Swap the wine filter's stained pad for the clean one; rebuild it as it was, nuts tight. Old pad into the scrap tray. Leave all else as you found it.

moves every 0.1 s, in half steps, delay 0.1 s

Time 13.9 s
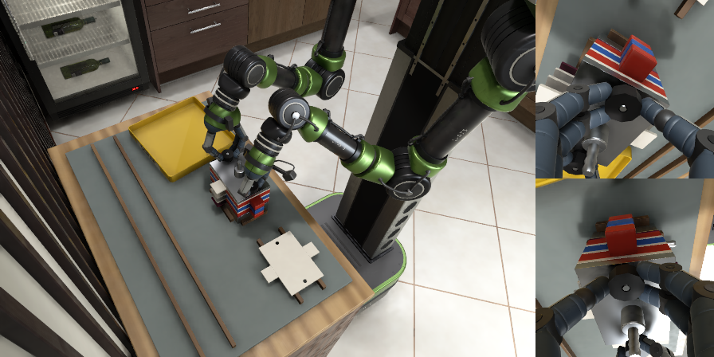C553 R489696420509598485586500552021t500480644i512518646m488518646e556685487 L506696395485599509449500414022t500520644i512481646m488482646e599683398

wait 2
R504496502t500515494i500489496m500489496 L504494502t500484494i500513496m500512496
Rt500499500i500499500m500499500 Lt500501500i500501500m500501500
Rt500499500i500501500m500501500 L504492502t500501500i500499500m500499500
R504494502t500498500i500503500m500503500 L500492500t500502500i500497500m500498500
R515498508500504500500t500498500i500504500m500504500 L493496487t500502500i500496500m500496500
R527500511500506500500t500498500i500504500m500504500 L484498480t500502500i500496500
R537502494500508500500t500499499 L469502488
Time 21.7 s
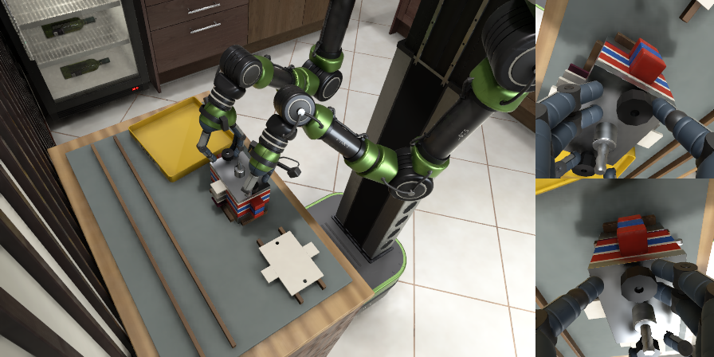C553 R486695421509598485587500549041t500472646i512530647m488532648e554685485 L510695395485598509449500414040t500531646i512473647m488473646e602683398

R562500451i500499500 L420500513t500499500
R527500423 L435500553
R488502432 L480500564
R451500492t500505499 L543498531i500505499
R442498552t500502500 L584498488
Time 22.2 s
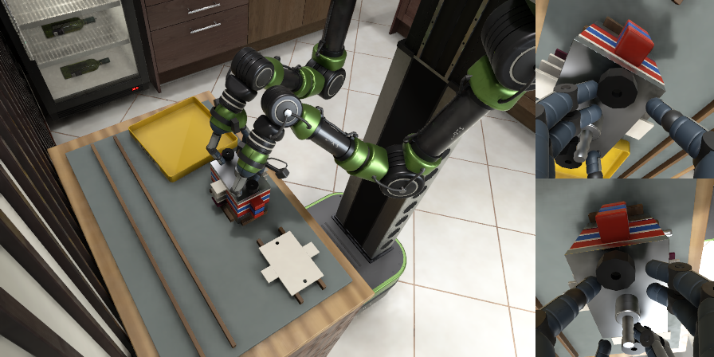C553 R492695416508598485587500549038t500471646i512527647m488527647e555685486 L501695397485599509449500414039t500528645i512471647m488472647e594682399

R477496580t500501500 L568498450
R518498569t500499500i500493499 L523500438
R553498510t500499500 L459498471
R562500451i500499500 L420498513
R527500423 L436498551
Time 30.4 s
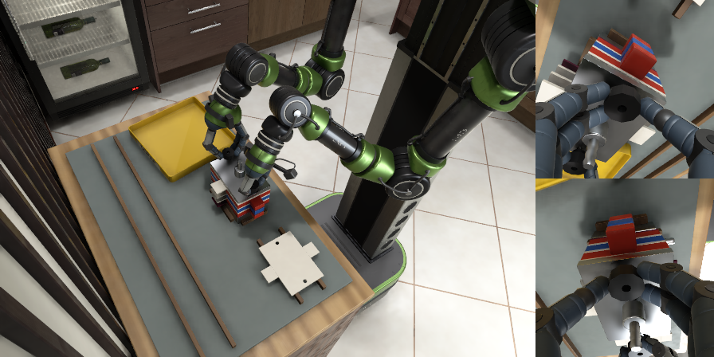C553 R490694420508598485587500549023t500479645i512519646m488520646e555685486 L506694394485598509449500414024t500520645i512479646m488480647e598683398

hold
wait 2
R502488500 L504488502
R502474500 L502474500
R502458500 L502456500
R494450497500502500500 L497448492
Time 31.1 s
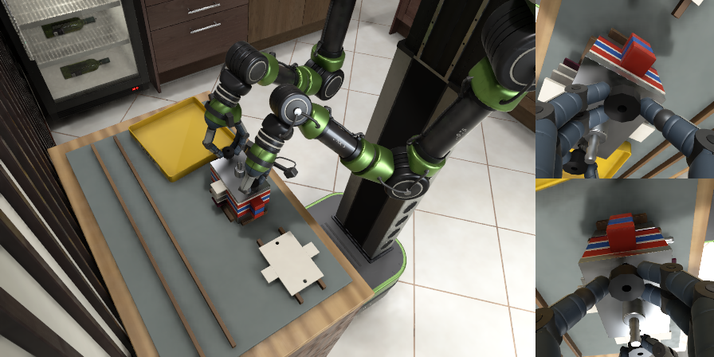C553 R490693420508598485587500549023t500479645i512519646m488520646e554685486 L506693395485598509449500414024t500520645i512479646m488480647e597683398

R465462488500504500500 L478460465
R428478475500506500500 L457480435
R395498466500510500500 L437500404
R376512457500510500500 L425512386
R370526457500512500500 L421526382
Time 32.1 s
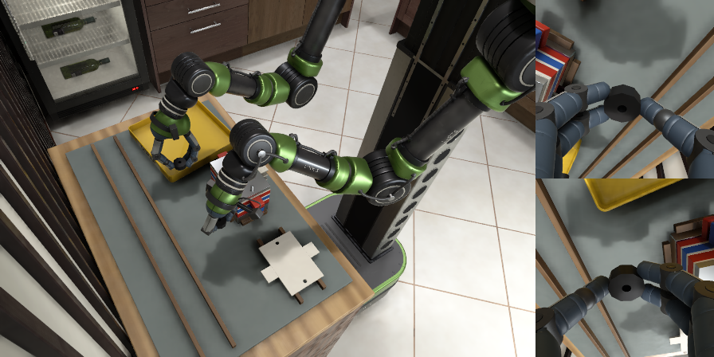C553 R459697410508598484591499540023t500479645i512519646m488520646e534680471 L487696367486599509449501414024t500520645i512479646m488480647e582677390

R496620500t500511497 L498622496
R502600500 L502602500
R504572500 L502574500
R504550500 L502552500
R504528500 L502530500
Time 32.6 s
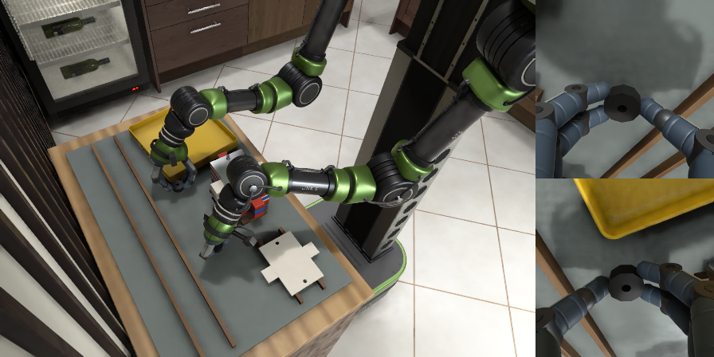C553 R456718409507598484592500540022t500479645i512519646m488520646e538681474 L485718365485599509449500414024t500520645i512479646m488480647e586679391

hold
R502504500
hold
hold
hold
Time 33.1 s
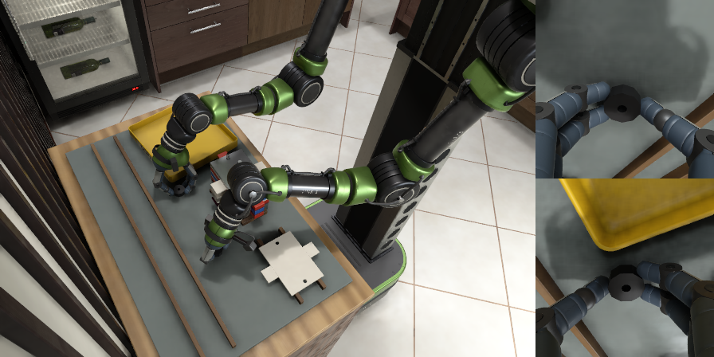C553 R457722409507598484592500540022t500479645i512519646m488520646e538681475 L485722365485598509449500414024t500520645i512479646m488480647e587679391

Rt500508497i500494498m500492497 Lt500492498i500509498m500508498
R502496500t500503499i500498499m500497499 Lt500497499i500503499m500503499
Rt500499500i500501500m500501500 L502496500t500501500i500499500m500499500
R502494500t500498500i500502500m500502500 Lt500502500i500498500m500498500
R502494500t500497500i500503500m500503500 L502494500t500503500i500497500m500496500
R502492500t500496500i500504500m500504500 L502492500t500504500i500496500m500496500
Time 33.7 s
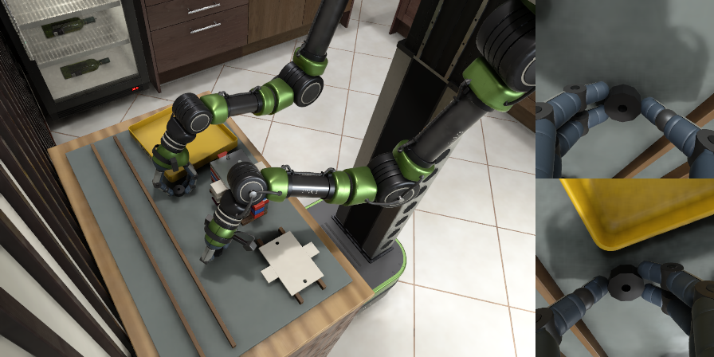C553 R457722409507598484592500540026t500477645i512520646m488522646e538681475 L485722365485598509449500414027t500522645i512477647m488479647e587679391

R502482502t500488500i500513500m500513500 L502484500t500512500i500488500m500488500
R502466502t500481500i500520500m500519500 L502472500t500519500i500481500m500481500
R502436500t500475500i500526500m500525500 L502446500t500525500i500475500m500475500
R502404500t500473500i500528500m500527500 L502418500t500528501i500473500m500472500
R502376500t500475500i500526500m500526500 L502390500t500525500i500475499m500474499
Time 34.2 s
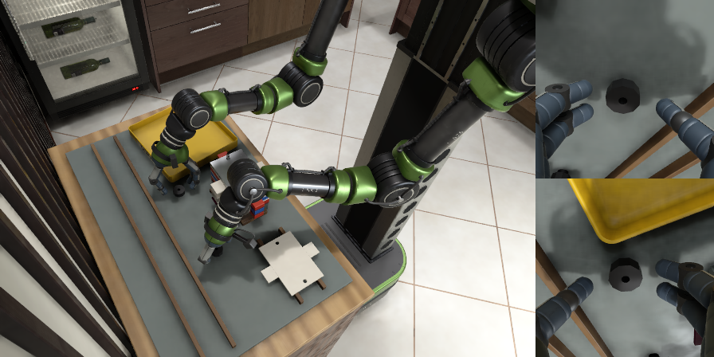C553 R457718409507598484592500540063t500459646i512539646m488540647e538681474 L485719365485598509449500414064t500541645i512459647m488460647e587679391

R506360503 L504374502m500483499
R525360507502498500500 L507366509500502498500t500508499
R551372514504494500500 L516368522500508498500i500497500
R588408522508490499500 L532394552498518496500
R619444532510486499500i500501500 L549426580499528494500t500501500
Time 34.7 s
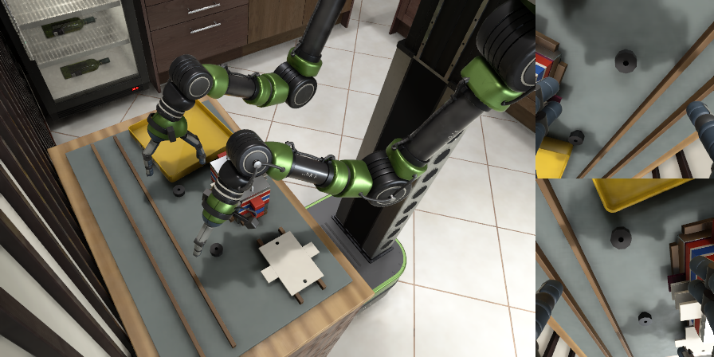C553 R459693410507599484591500541113t500434646i512564647m488565647e533679471 L486696366485599509448500415113t500566645i512435646m488435647e581677390

R640476539512484499500 L564460604497536490500
R646494539512484499500 L571480615497540488500
R627524535512484499500 L573494619497540488500
R599552528 L569508615497540490500
R562580517506492499500 L556534591499532492500
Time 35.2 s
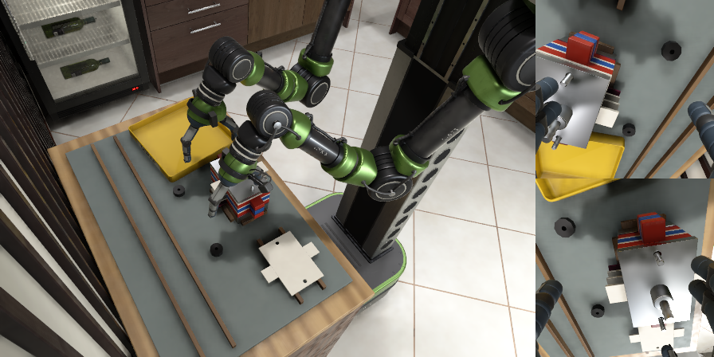C553 R483687416507599492587498549114t500434646i512565647m488565647e545683476 L497686384493599509431502428115t500567645i512434647m488435647e585679395

R533592508 L541560565501522494500
R516584504 L524580537500512496500
R506566501 L512588518
R504540500 L505576507
R502520500 L504558500
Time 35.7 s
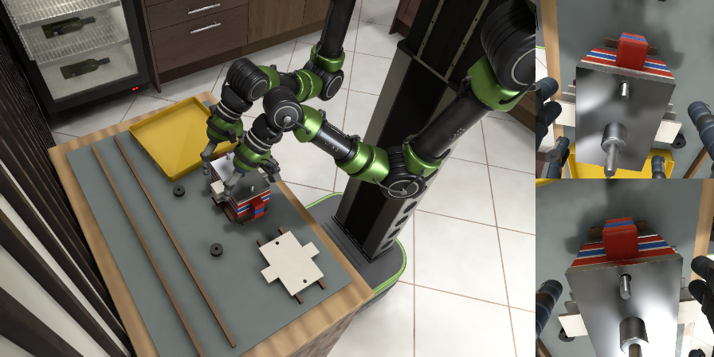C553 R491702418508600495585496552114t500434646i512566647m488565647e555685486 L505697397498600509421504439115t500567645i512434647m488435647e595682398

L504534500
hold
L502506500
hold
hold
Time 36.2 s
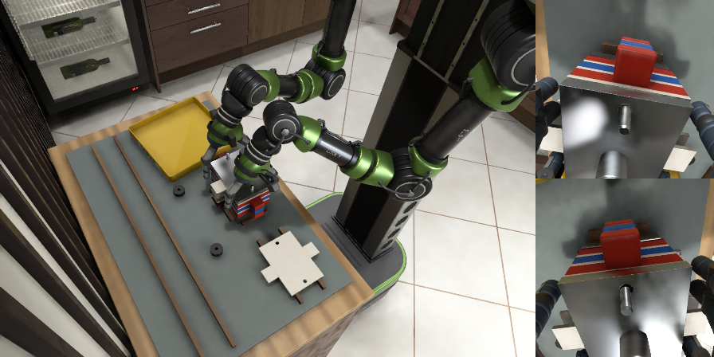C553 R491705418508600495585496552114t500434646i512566647m488565647e556685486 L505705397498600509421504439115t500567645i512434647m488435647e599683398

hold
Rt500504500i500496500m500496500 Lt500496500i500504500m500504500
Rt500512500i500488500m500488500 Lt500488500i500512500m500512500
Ri500488500 Lt500488500m500512500
Ri500494500m500494500 Lt500489500i500511500m500510500
Rt500505501i500496501m500497501 Lt500495501i500503501m500504501
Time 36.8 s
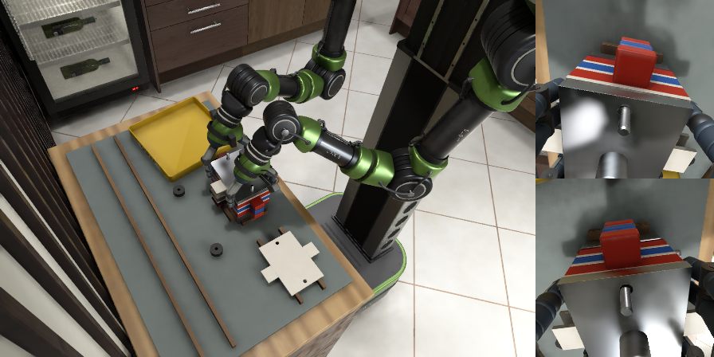C553 R491705418508600495585496552094t500444646i512555646m488556647e556685487 L505705397498600509421504439094t500556645i512445647m488445646e599683398

Rt500511501i500491501m500491501 Lt500489501i500507501m500509501
Rt500519500i500485501m500485501 Lt500481501i500513501m500516501
Rt500519499i500484500m500484500 Lt500480500i500514501m500517501
Rt500521499i500483500m500482500 L502498500t500478499i500515500m500519500
R502492502i500482500 L500492502t500479499
R500484504 L500484504
R500466504 L500466504
R502450502 L500450502
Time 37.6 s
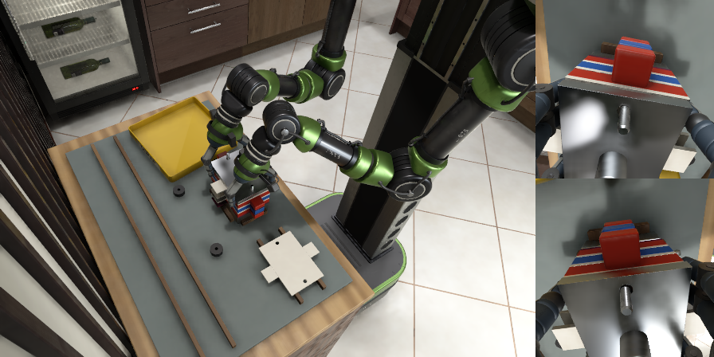C553 R491704418508600495585496552089t500447646i512554647m488554647e556685486 L505704397499600509421504439090t500554646i512447647m488446647e599683398

R502434500 L502434500
R504424498 L504424498
R504432498 L504432498
R504446498 L504446498
R504468498 L504468498
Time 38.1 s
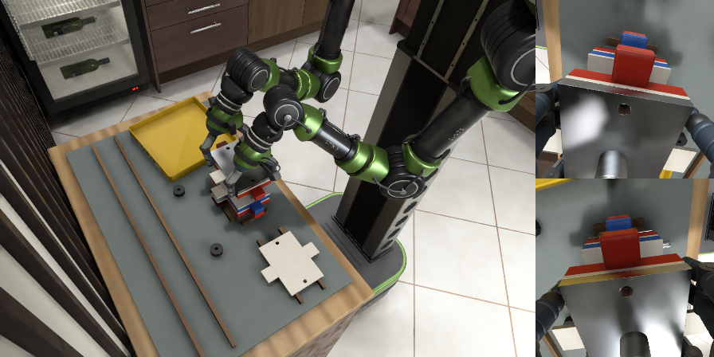C553 R490693418508600495585496552089t500447646i512554647m488554647e552684482 L505693397498600509421504439090t500554646i512447647m488446647e593682398

hold
R502492500
hold
hold
hold
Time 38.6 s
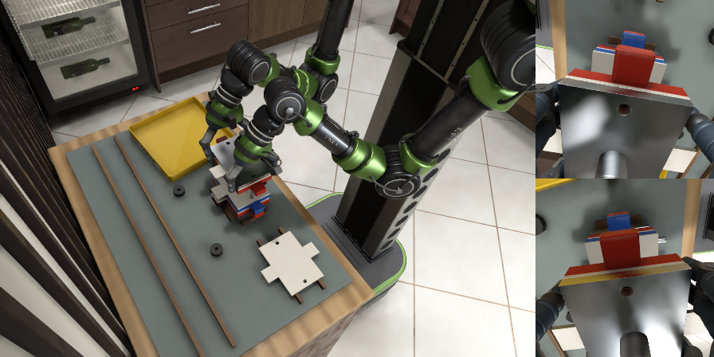C553 R491689418508600495585496552089t500447646i512554647m488554647e550684480 L505689397498600509421504439090t500554646i512447647m488446647e591681398

R497498488 L497498490
R491498473 L491498473
R481498441 L479496443
R468496414 L468498414
R459496388 L459498388
R453496372500500500500 L453498372
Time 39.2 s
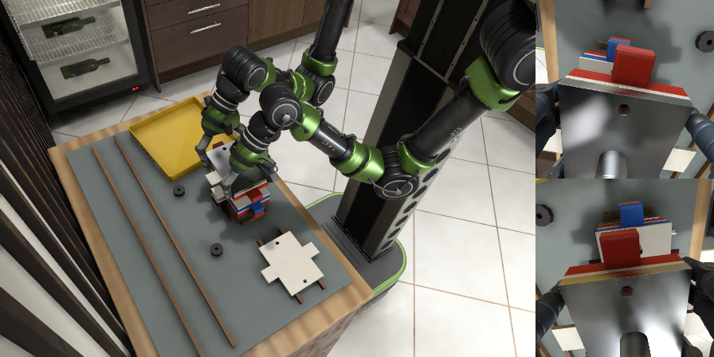C553 R488689412508600495585496552089t500447646i512554647m488554647e546683475 L502689390499600509421504439090t500554646i512447647m488446647e589680396

R450496363 L451498365
R450496361 L450496363
R450496361 L450496363
R450496361 L450496363
R448496361 L450496361
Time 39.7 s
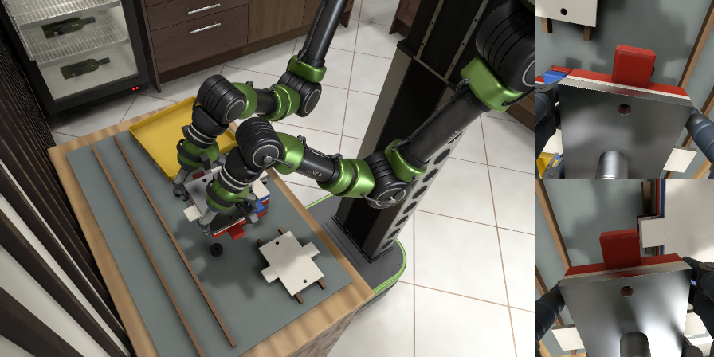C553 R478689386508600496585495552089t500447646i512554647m488554647e534676457 L492689365499600510421505439090t500554646i512447647m488446647e580676387

R448498363 L448498363500498502500
R449506365 L447508365
R451522371 L451524371
R460556393 L460556395
R473590422 L471588422
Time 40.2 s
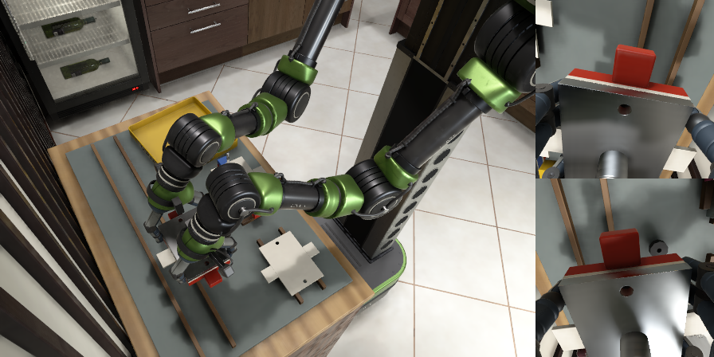C553 R467691359509600496585495552089t500447646i512554647m488554647e524662439 L482691338499599510421505439090t500554645i512448647m488446647e569668375

R485616456 L483614456
R494622481498500502500 L494624481
R498610496 L498610498
R502588502 L502590504
R502562504 L502562504
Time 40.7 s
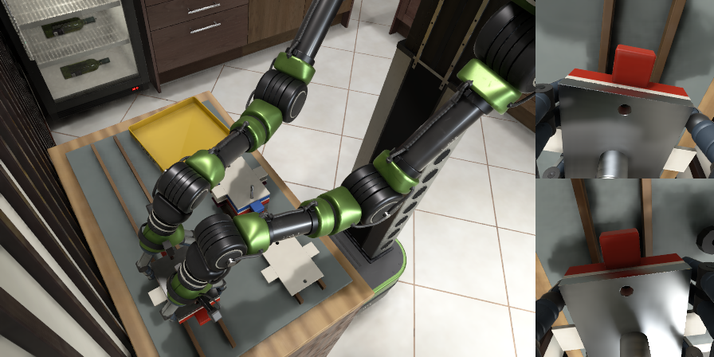C553 R463711349508600496585495553089t500447646i512554647m488554647e522657433 L478711327499599510421505439090t500554645i512448647m488446647e569667372

R502542504 L502542504
R502524504 L502524504
hold
hold
hold
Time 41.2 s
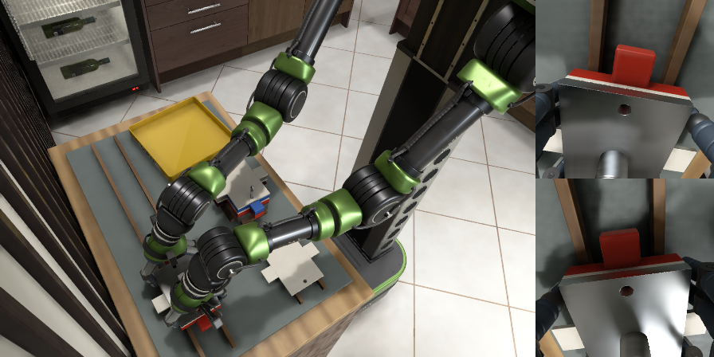C553 R463720349508600495585496553089t500447646i512554647m488554647e522657433 L478720327498600510421504439090t500554645i512448647m488446647e570668372

R502498502500500500500t500515500i500487500m500487500 Lt500484500i500511500m500514500
Rt500505500i500496500m500496500 Lt500495500i500504500m500505500
R502496502t500499500i500501500m500501500 L502496502t500501500i500499500m500499500
R502494502t500498500i500502500m500502500 Lt500502500i500498500m500498500
Rt500497500i500503500m500503500 L502494502t500503500i500497500m500497500
R502492502t500496500i500504500m500504500 L502492502t500504500i500496500m500496500
R502480502t500489500i500510500m500510500 L502482502t500511500i500490500m500490500
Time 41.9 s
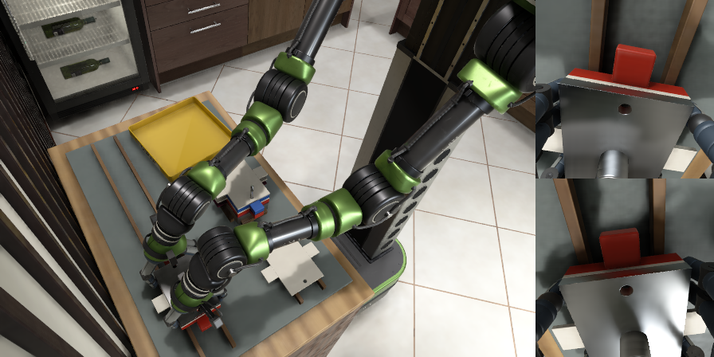C553 R463720349508600495585496553095t500444645i512556647m488557647e522657433 L478720327498600510421504439095t500557645i512445647m488443647e570668372

R502464502i500508500m500507500 L502468502t500509500m500492500
R502434502m500505500 L502442502
R502402502 L500414502i500497499
R502374504 L500386502
R505358511 L502368504
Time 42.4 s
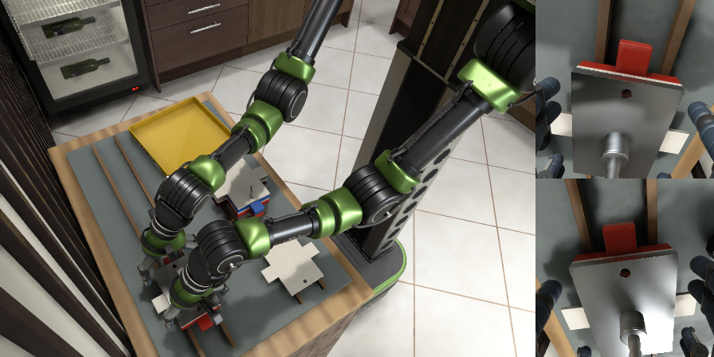C553 R463712349508600495585496553114t500433645i512565647m488565647e522657433 L478713327498600510421504438114t500567645i512436647m488435647e570668372

R516366536 L510366521
R529386566500502500500 L519376545500502498500
R542424602500504498500 L533410578
R552458627502506498500 L542444608
R558482644502506498500 L552474627500502500500
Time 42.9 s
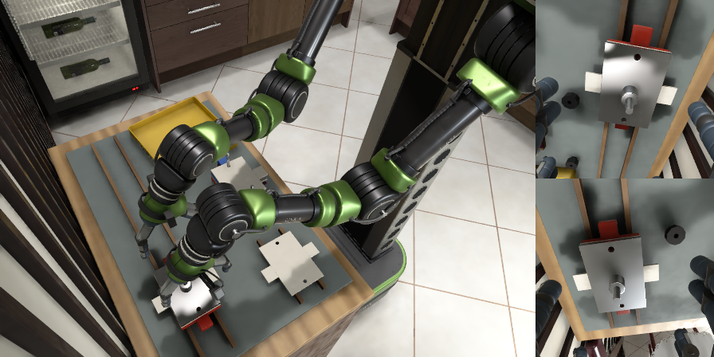C553 R466688356507600494585496552114t500433645i512565647m488565647e523660436 L479689332498600509421504439115t500567645i512435646m488435647e567666372

R561494648502506500500 L555488635500502500500
R561498650502506500500 L556496638500504500500
R561500648502506500500 L554498637
R561502648502506498500 L555500635
R563502648502506498500 L555498635502504498500
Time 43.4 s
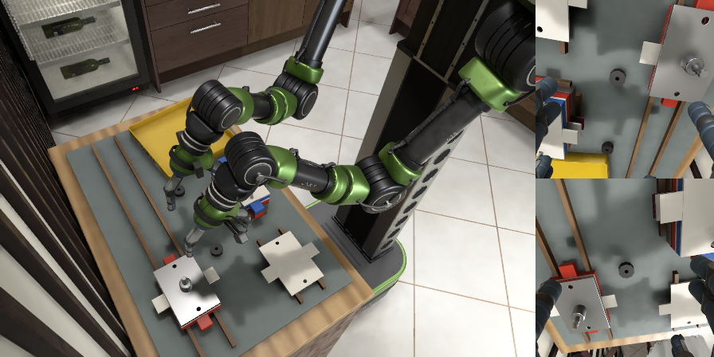C553 R477686383507600494587497548114t500433645i512565647m488565647e533674454 L489686357498600509420504440115t500567645i512435646m488435647e576674384

R561502648502506498500 L557498636
R560506644500506500500 L555500635
R550532619 L555506635500502500500
R540560589 L552516627500502500500
R524586553502502498500 L541540595
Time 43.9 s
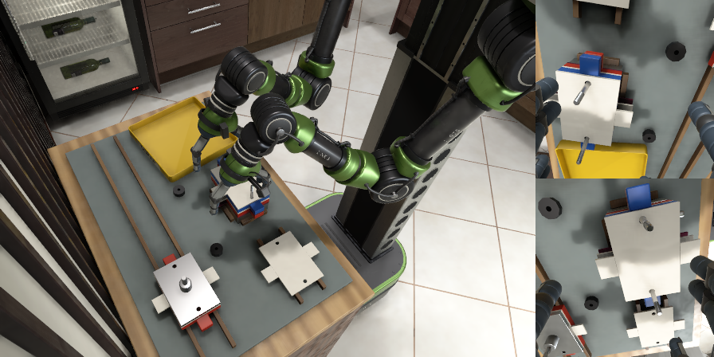C553 R488687410507600494589497545114t500433645i512565647m488565647e546683474 L500686383498600509419504442115t500567645i512435646m488435647e586679394

R513600528 L527566562
R507606509 L515588530
R504604502 L507598511
R502588500 L504600504
R502568500 L504596502
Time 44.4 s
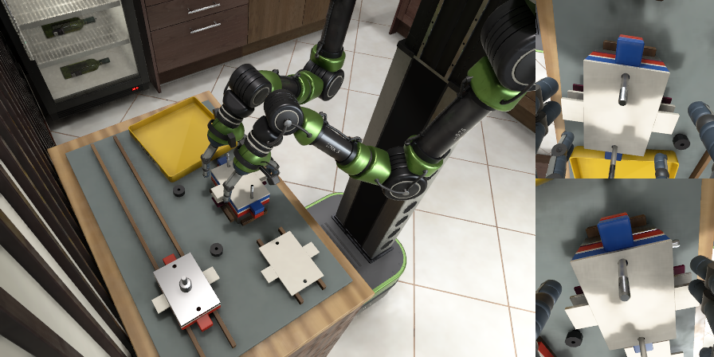C553 R491705417508600495590495544114t500433645i512565647m488565647e555685486 L505698396499600509419504442115t500567645i512435646m488435647e596682397

R502542502 L504580502
L504562500
L502538500
hold
L502506500
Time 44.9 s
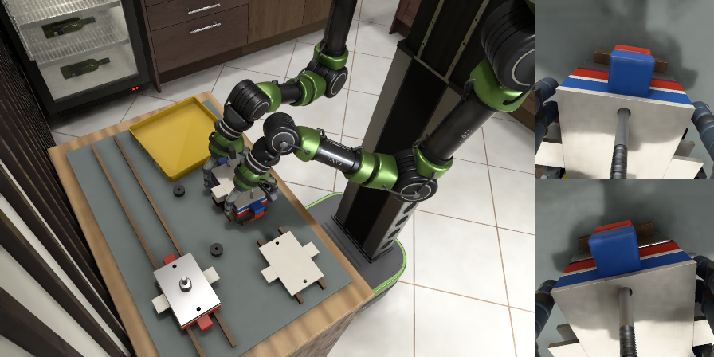C553 R491714417508600495590495544114t500433645i512565647m488565647e558685489 L505713396499600509418504442115t500567645i512435646m488435647e602684397

hold
hold
Rt500504500i500496500m500497500 Lt500495500i500505500m500504500
Rt500512500i500489500m500489500 Lt500487500i500513500m500512500
Rt500512500i500489500
Rt500511500i500490500m500489500 Li500505500m500506500
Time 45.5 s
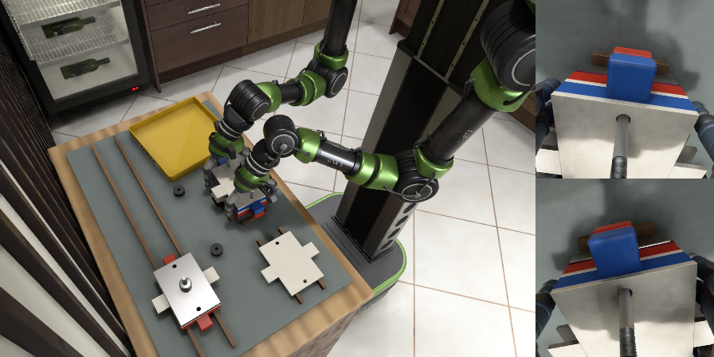C553 R491714417508600495590495544106t500438646i512561647m488562647e558685489 L505714396498600509419504442105t500562645i512440646m488439647e603684397

Rt500502500i500499500m500499500 Lt500494501i500505501m500504501
Rt500510501i500494501m500493501 Lt500487501i500510501m500510501
Rt500518501i500488501m500486501 Lt500479500i500517501m500516501
Rt500521500i500484501m500483501 Lt500479499i500517500m500517500
R502498500t500521499i500483500m500481500 L502498500t500478499i500518500m500518500
R502492500 L502490500
R502480500 L502480500
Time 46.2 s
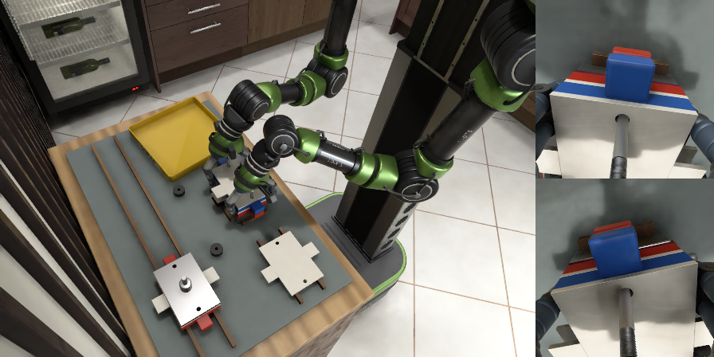C553 R491714417508600495590495544090t500447646i512553647m488556647e558685489 L505714396498600509418504442090t500553645i512447647m488446647e603684397

R502460500 L502462500500500500500
R502442500 L502442500
R502424500 L502424500
R502412500 L502412500
R502406500 L502406500
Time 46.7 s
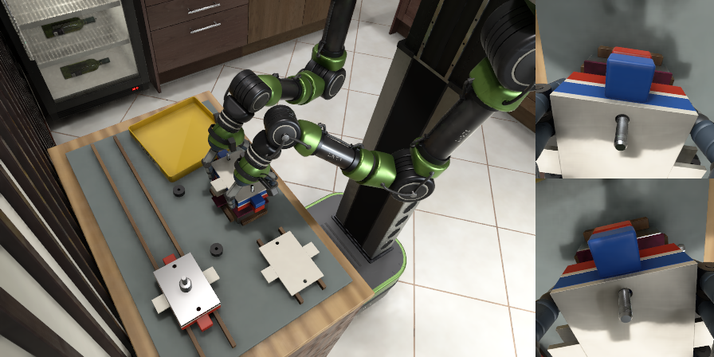C553 R491705417508600495590496544090t500447646i512553647m488556647e556685487 L505705396498600509418504442090t500553645i512447647m488446647e600683397

R502406500 L502408500
R502422500 L502422500
R502440500 L502440500
R504464500 L502464500
hold
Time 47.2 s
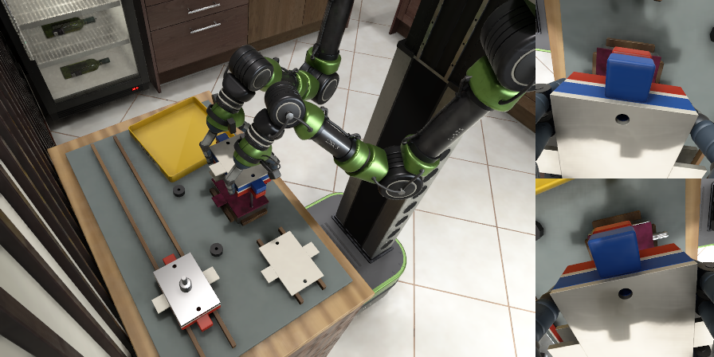C553 R491690417508600494590496544090t500447645i512553647m488556647e551684480 L505691396498600509418504442090t500553645i512447647m488446647e593681398

hold
hold
hold
R491498495 L490498497
R473498489 L475498489
R445498475 L445498475
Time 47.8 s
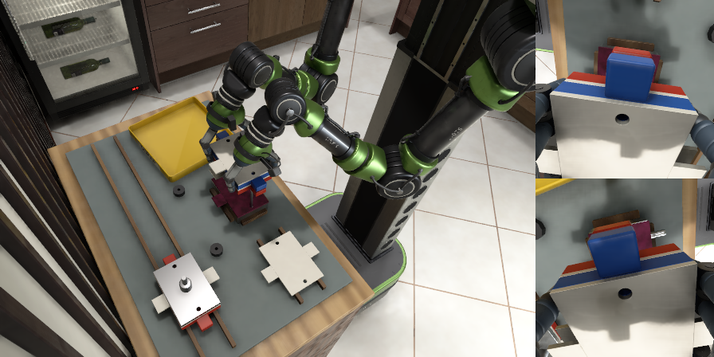C553 R491689417508600495590495544090t500447645i512553647m488555647e549684479 L505689396499600509418504443090t500553645i512447647m488446647e591681398

R418498464 L418498464
R393498453 L393498453
R377498447 L377498447
R370498442 L372498445
R368496442 L370496442
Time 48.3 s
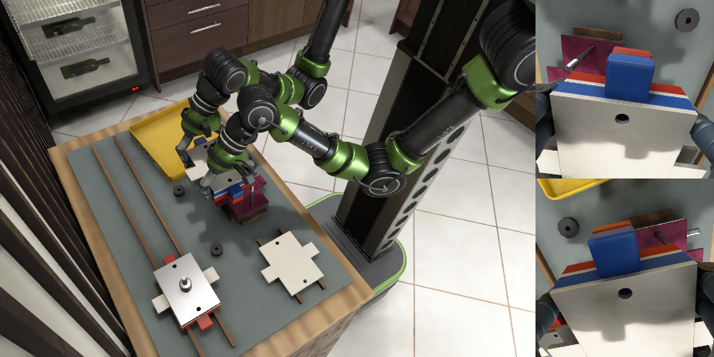C553 R476689410508600495590495544090t500447645i512553647m488555647e539681470 L489689389499600510418505443090t500553645i512447647m488446647e579676396

R368496442498498502500 L368496442500498502500
R368498442 L368498442
R368508442 L370508442
R376526445 L378526445
R399558454 L400560456
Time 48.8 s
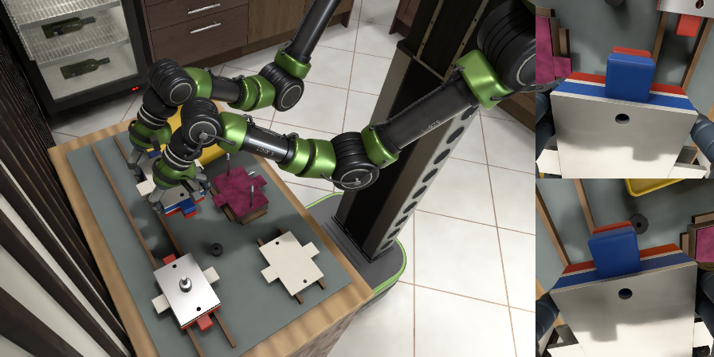C553 R449690399509599495589495545090t500447645i512553647m488555647e521671459 L463690378499600510419505442090t500553645i512447647m488446647e559664391

R427592467 L427592467
R460616481 L460616481
R483624492 L485624492
R496610498 L498610498
R502588500 L504588500
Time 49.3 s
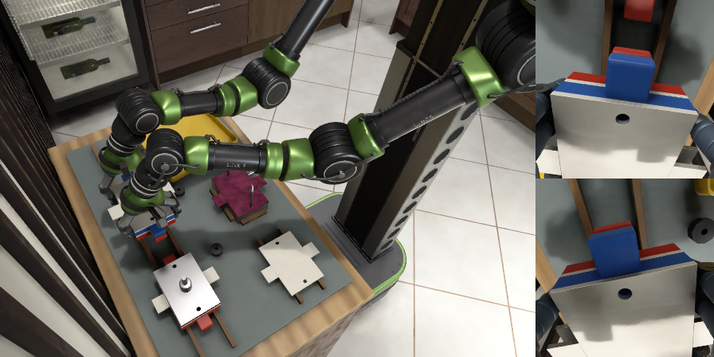C553 R435706393509599495589495545090t500447645i512553647m488555647e514666455 L448706372499600510419505442090t500553645i512447647m488446647e549655388

R504562500 L504562500
R504542500 L504542500
R504524500 L504524500
hold
R504502500500500502500
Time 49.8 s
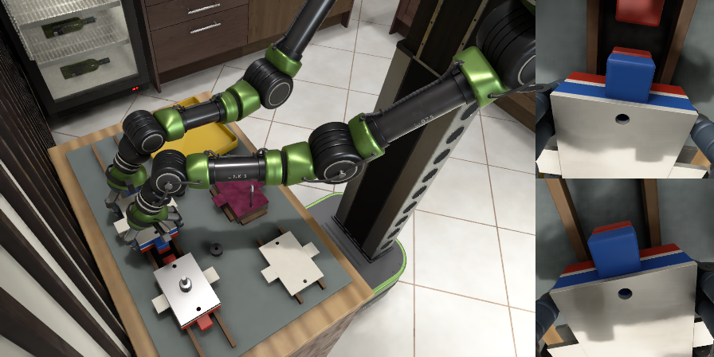C553 R434719393508600494589495545090t500447645i512553647m488555647e515667456 L448719372499600510419504442090t500553645i512447647m488446647e549654388

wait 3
Rt500511500i500492500m500491500 Lt500489500i500509500m500509500
R502498500t500499500i500500501m500500501 Lt500501500i500500501m500500501
R502496500t500499500i500502500m500501500 L504496500t500501500i500499500m500499500
Rt500498500i500503500m500503500 Lt500502500i500497500m500497500
R502494500t500497500i500503500m500503500 L504494500t500503500i500497500m500497500
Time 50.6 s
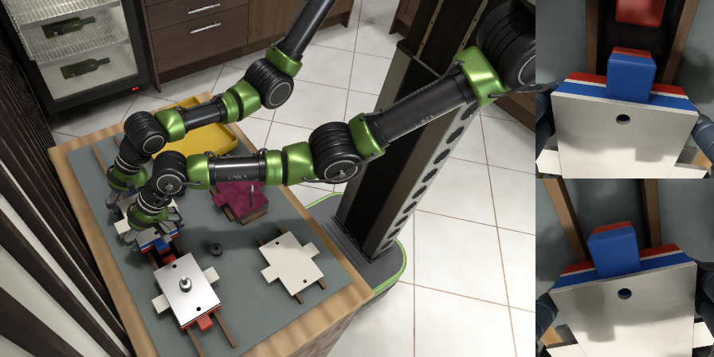C553 R435720393508600494589496545093t500445645i512555647m488557647e515667456 L448720372499600510419504442093t500555645i512445647m488444647e549654388

R502492500t500491500i500507500m500508500 L502492500t500509500i500492500m500492500
R502482500t500489500i500509500m500509500 L502484500t500511500i500491500m500491500
R502466500m500505500 L504470500m500494499
R502434500t500496500 L504442500
R504404500 L504412500
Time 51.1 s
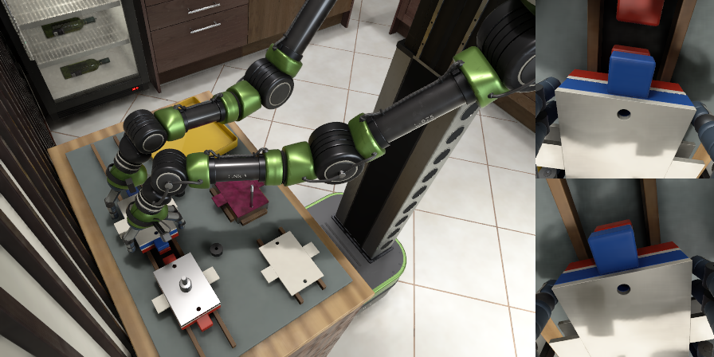C553 R435718393507600494589496545113t500434645i512564647m488566647e515668456 L448718372498600510419504442113t500566645i512436647m488435647e550655388

R512376503 L504384500
R525366509502498500500 L512370497498500500500
R558382523504496502500 L541380491
R591410535505496505500 L575402483496498498500
R621448547507494507500 L608438474495498495500
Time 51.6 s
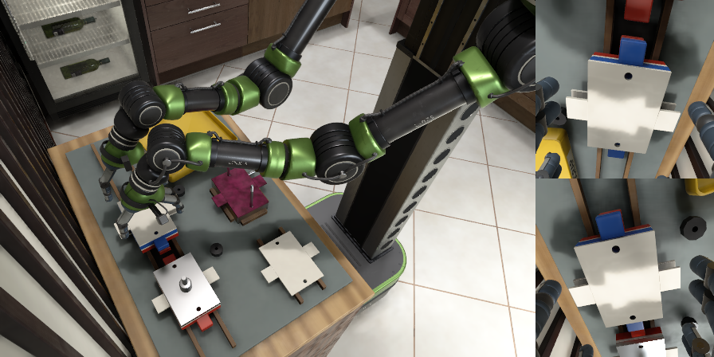C553 R437697394507600495589497546115t500433645i512565647m488566647e515667455 L449698371498600509419504442115t500567645i512435647m488435646e550655388

R639472555507492507500 L628464471493498495500
R646490557509492507500 L641486468491498495500
R648496560509492507500 L643496464491498495500
R646500559509492507500 L645500465491498493500
R646500559509492507500 L645500465493498493500
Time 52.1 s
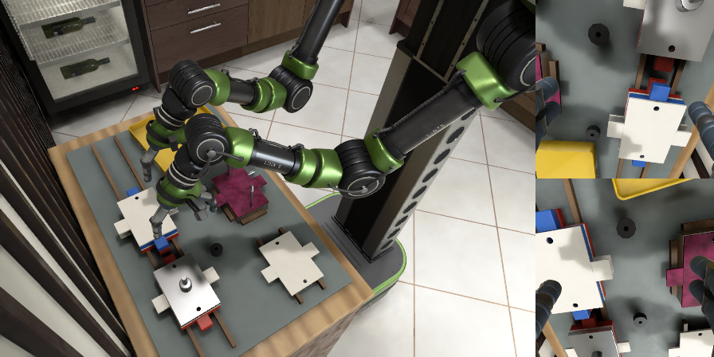C553 R462690403501600499587499550115t500433645i512565647m488566647e531677464 L472690366500600504420502440115t500567645i512435647m488435646e565668388

R640502557509492505500 L645500465493498493500
R629502553509492505500 L645500465491498495500
R604502542 L645500465491498495500
R575500531506496503500 L643502464491498495500
R544500519 L643500466491498493500
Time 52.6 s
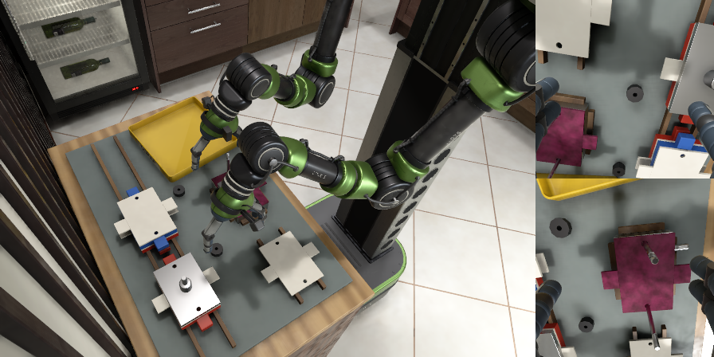C553 R487690414496600504584501554115t500433645i512565647m488566647e548683476 L500690359503600498421501439115t500567645i512435647m488435646e584678388

L641502466491498493500
L641502466493496495500
L636508470493496495500
L612530475
L583558482495498495500
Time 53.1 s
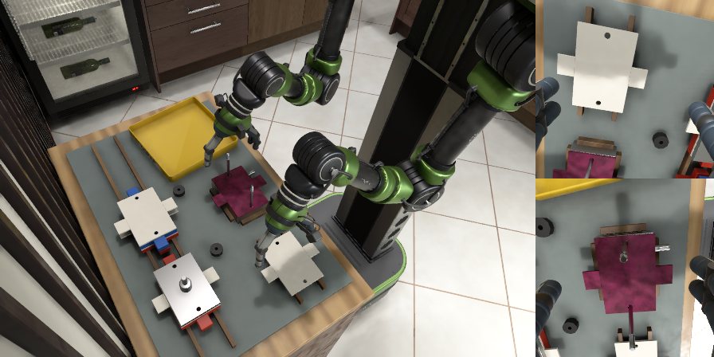C553 R492690416496600506584500555115t500433645i512565647m488566647e551684479 L527691352506600493422500438115t500567645i512435647m488435646e604684391

L548580489
L525590497
L510578499
L504562500
L502536500
